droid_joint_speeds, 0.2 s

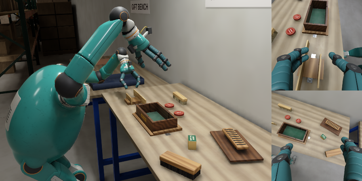R joints 104 134 -33 98 -60 98 -95, 351 -492 360, 57 1 -82, 22 -97 14, 126, tips 0 -75 146, 12 74 147, -12 74 147. L joints 86 47 -21 112 -86 92 -107, 470 21 123, 1 -65 -76, -100 2 -3, 54, tips 0 42 146, 12 -30 147, -12 -30 147. Torso joints 368. Base. Camera -131 -1424 594, 38 87 -31, 91 -41 -4

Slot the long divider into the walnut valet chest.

[0.00, 0.00, 0.00, 0.00, 0.00, 0.00, 0.00, 0.00, 0.000, 0.000, 0.000, 0.000, 0.000, 0.000, 0.000, 0.000, 0.000, 0.49, -0.05, -0.38, -0.58, -0.01, 0.49, -0.32, 0.70, 0.000, -0.037, 0.000, 0.000, 0.005, 0.000, 0.000, 0.005, 0.000, 0.000, 0.000, 0.000, 0.00]
